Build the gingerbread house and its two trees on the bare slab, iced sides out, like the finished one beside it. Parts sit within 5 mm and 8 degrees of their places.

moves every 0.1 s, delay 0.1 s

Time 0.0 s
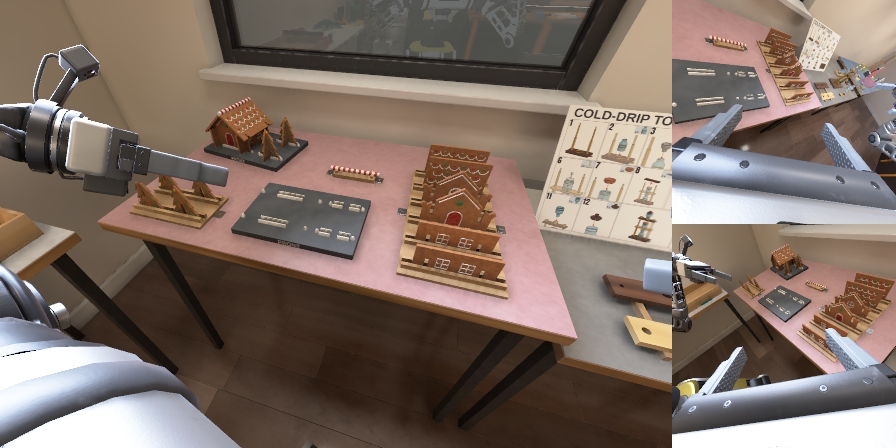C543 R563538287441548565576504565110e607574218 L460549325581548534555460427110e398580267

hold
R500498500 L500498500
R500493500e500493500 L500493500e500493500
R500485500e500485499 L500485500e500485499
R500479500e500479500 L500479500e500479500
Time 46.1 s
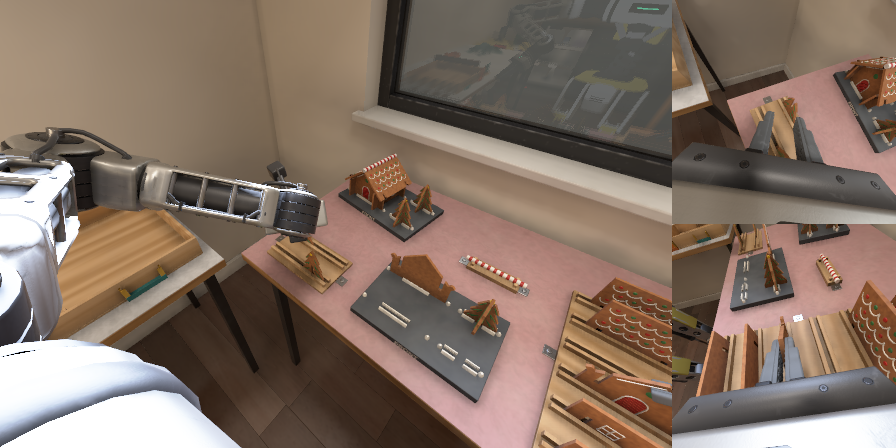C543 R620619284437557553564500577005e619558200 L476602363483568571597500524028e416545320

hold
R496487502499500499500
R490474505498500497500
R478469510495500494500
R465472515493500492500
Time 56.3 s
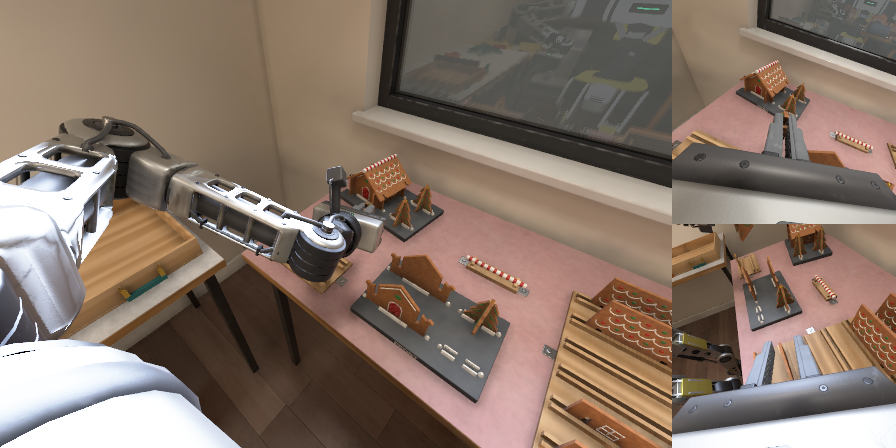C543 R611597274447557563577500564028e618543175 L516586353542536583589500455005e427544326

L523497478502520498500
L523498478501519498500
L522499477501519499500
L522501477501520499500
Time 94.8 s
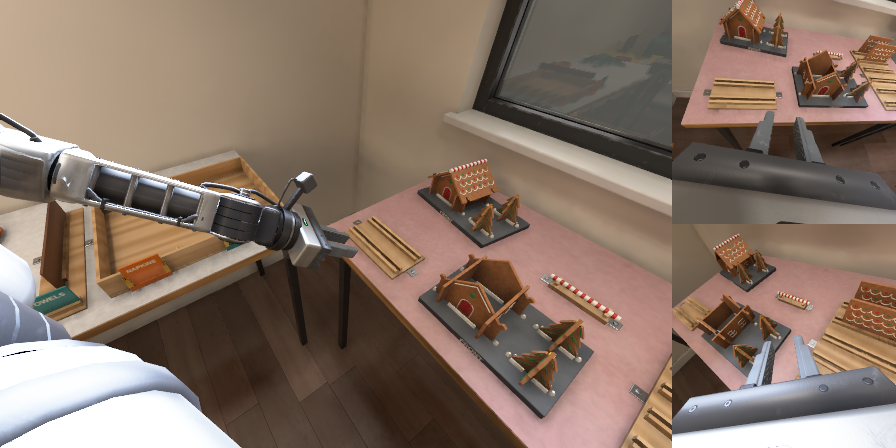C543 R616596275517558580598500480028e616534168 L506597339576557530537500407028e399532308

L501500500 B524499436
B526498430
R501501500 B528498425
B529498422
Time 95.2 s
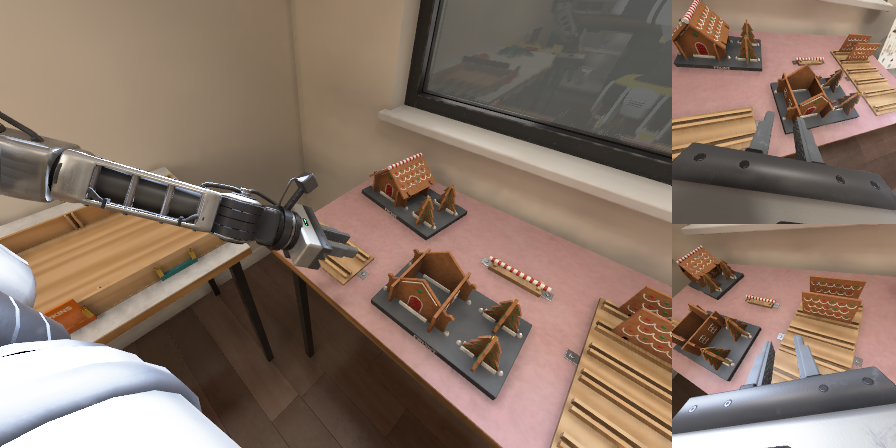C543 R616596275517558580598500480028e616534169 L506597339576557530537500407028e398532307

R500500499 B529498420
L500500500 B530498419
B530498420
B529498422
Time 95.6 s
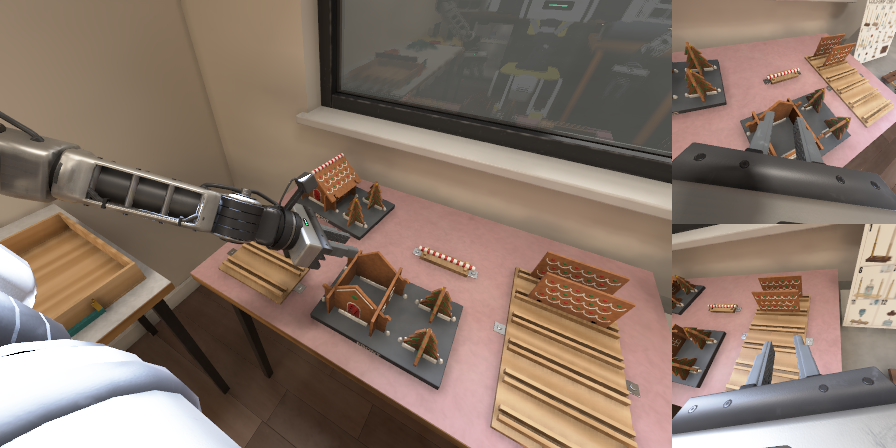C543 R616596275517557580598500480028e616533169 L506597339576557530537500407028e398532306

L500500500 B527498426
B525498431
B523498437
B521499443
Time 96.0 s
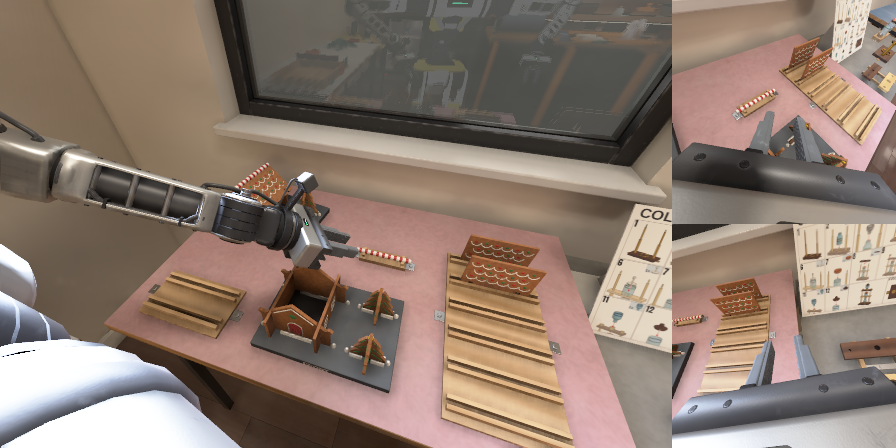C543 R616596275517558580598500480028e616533168 L506597339576557530537500407028e398532307

B518499452
R500500501 L499500500 B514499461
B511500471
B507500481
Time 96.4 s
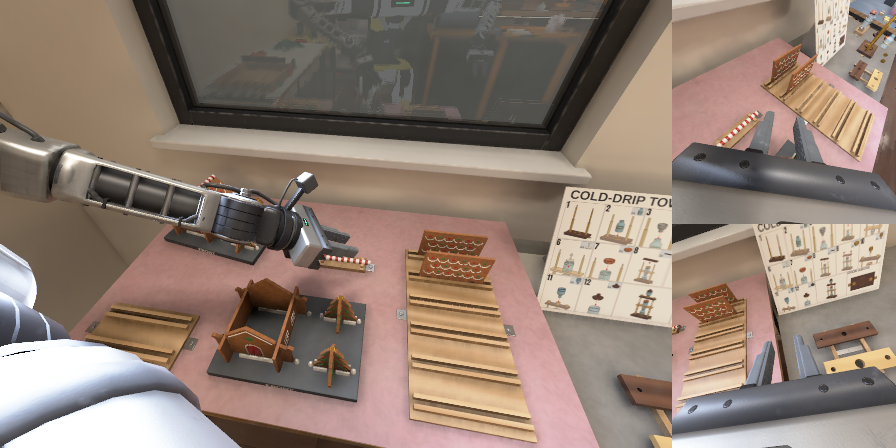C543 R616597275516558580598500480028e615533167 L506597339576557530537500407028e400532309

R499500501 L498500500 B503500491
hold
hold
hold
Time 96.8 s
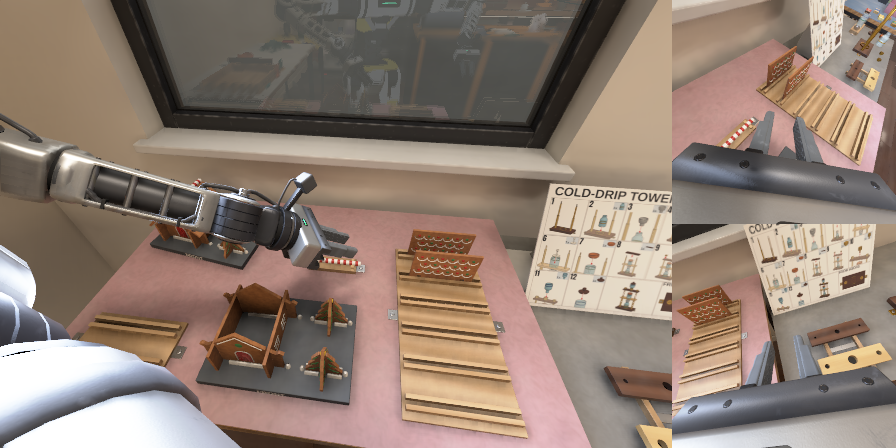C543 R616597276517557580598500480028e615534167 L506597339576557530537500407028e401532311

hold
hold
L505502506504501499500
L511505512508503498500
L514507514511504497500
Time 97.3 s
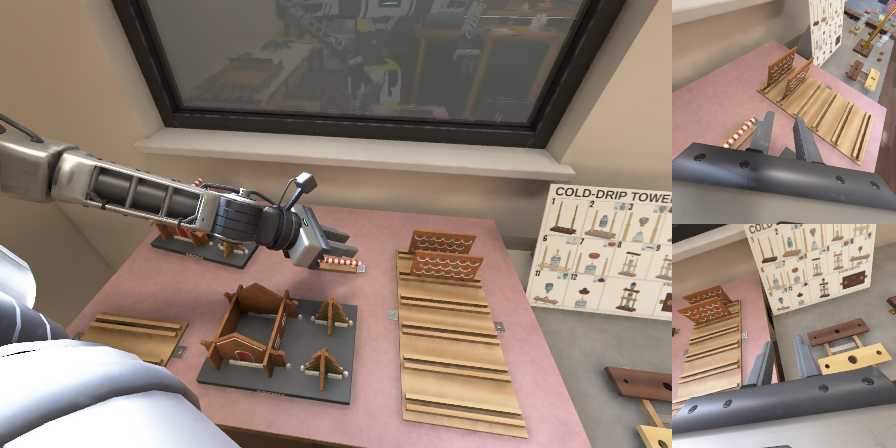C543 R616597276517557580598500480028e615534167 L507597340577556531536502407028e402533311

L513507514513505496500
L514510516515506495500
L517513519515508496500
L523519523512510498500
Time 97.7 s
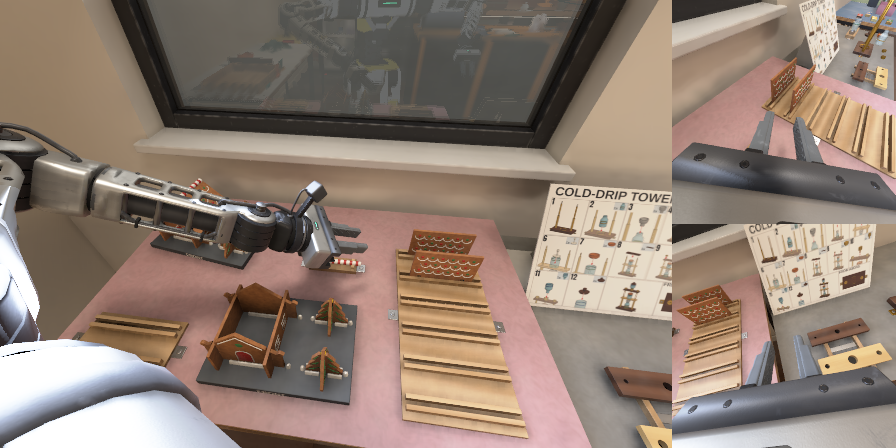C543 R616597276517558580598500480028e615534167 L513600346582546535530518406028e405542313

L528523527507512500500
L529526528500513503500
L528525527494513505500
L527520524491512507500
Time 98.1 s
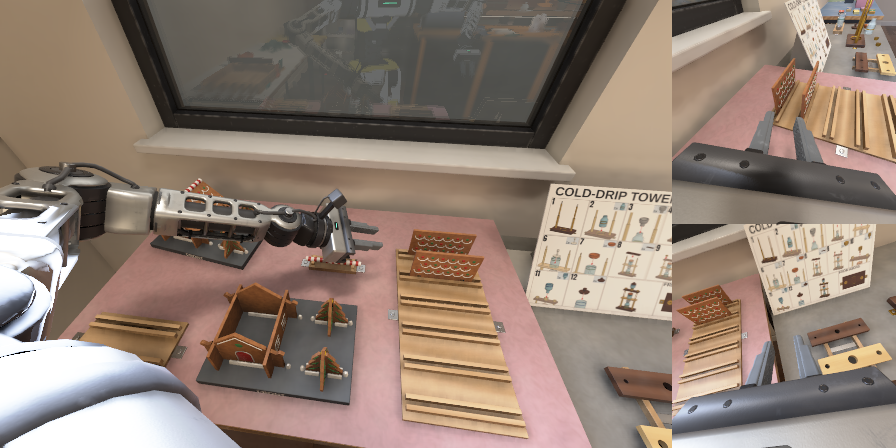C543 R616597276517558580598500480028e615534167 L524610357587543524513527405028e417555317

L524517521489511509500
L522511518489509511500
L519507515489507512500
L516503511491505511500
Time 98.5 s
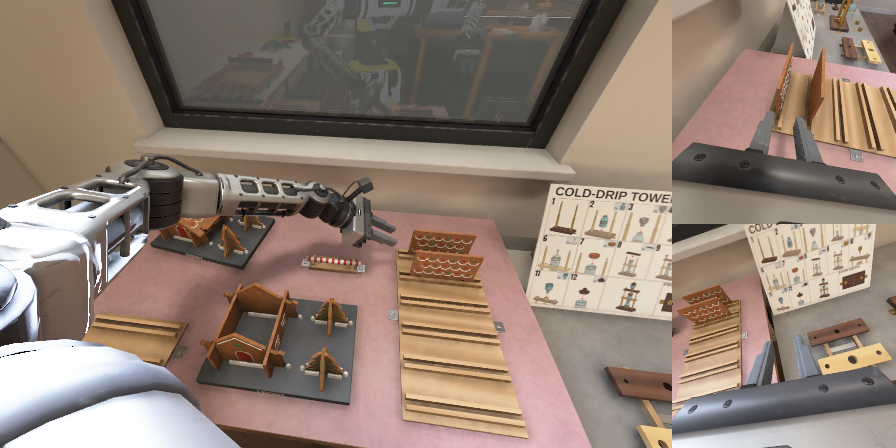C543 R616597276517558580598500480028e615534167 L535618366584555502494512401028e437556325

L512500507494503508500
L506499504
L501500501500500502500
hold
